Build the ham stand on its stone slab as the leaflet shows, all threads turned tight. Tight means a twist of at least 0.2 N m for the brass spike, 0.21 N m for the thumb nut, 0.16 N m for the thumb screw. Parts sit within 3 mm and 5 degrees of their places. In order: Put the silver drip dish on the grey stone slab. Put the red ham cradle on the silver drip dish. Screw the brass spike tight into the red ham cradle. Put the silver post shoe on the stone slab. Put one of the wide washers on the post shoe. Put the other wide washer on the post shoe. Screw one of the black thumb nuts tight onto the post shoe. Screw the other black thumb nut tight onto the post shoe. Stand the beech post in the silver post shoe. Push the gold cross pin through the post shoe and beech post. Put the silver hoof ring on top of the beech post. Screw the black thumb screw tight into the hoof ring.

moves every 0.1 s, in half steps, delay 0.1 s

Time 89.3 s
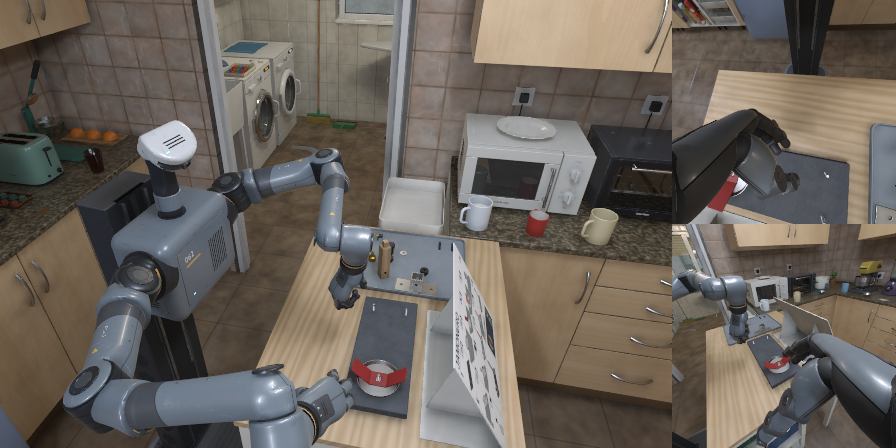C535 R484679371470577557588500547096t517487622i529606623m506607625r482607621e400668363 L511712474544580541572442537038t516481623i526426625m506426624r487460567e493656547

L526498603483476510500
L526498603484476509500
L526498603483476507500
L526498603483476507500
L525500605484476509500
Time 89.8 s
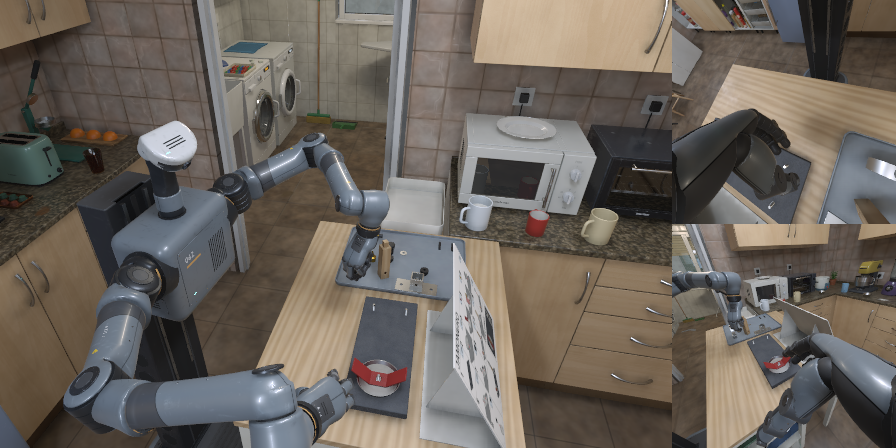C535 R484679371470577557588500547096t517487622i529606623m506607625r482607621e400668363 L518712502529589534565456562038t516481623i526426625m506426624r487460567e482657576

L525500605483476507500e437488563
L526498603483476507500
L526498603482476509500
L525502605482476509500
L525506605483476507500
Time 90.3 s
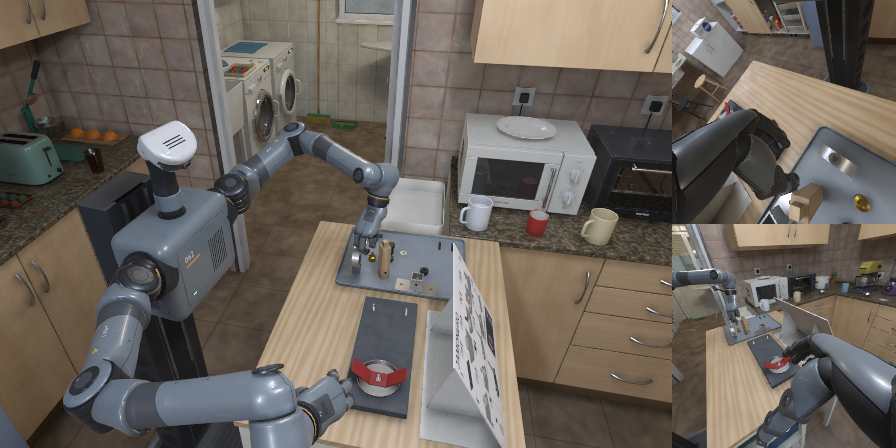C535 R484679371470577557588500547096t517487622i529606623m506607625r482607621e400668363 L525712530515596523552472581038t516481623i526426625m506426624r487460567e466655593

L524520599482474509500
L522536591480472511500
L519562571482474509500
L511580547483476507500
L506576523487482505500
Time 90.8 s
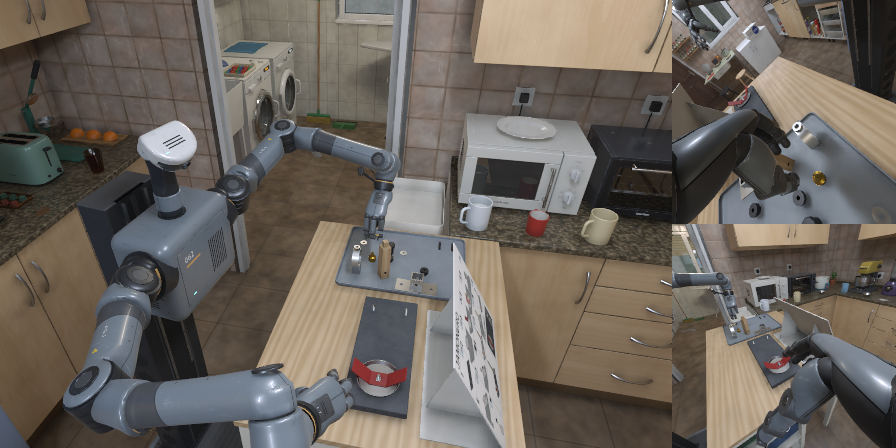C535 R484679371470577557588500547096t517487622i529606623m506607625r482607621e400668363 L530720555503600507532492595038t516481623i526426625m506426624r487460567e458656598

L501560508492488504500
L498544499
L498530499
L500520500
L501512498
